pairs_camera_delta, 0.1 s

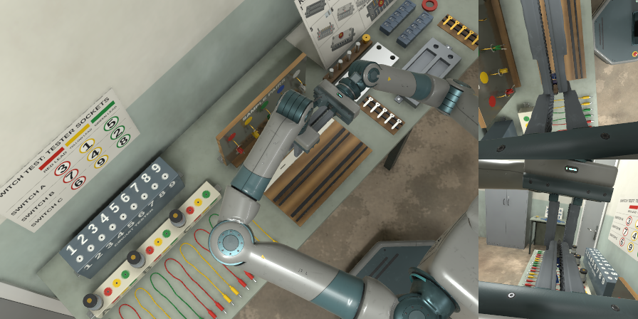R 167 -60 1566, -70 69 -19, -71 -64 29, 6. L 151 -29 1591, 9 35 93, 71 64 -30, 16. Base. Camera 1813, -8 -34 -94

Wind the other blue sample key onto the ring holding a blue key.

R: position x=+0 y=+0 z=+0 grip=-6 | L: position x=+1 y=-1 z=+0 rotation rx=-0.1 ry=+0.0 rz=+0.0 grip=-16 | base forward=+0 left=+0 turn_left=+0.0
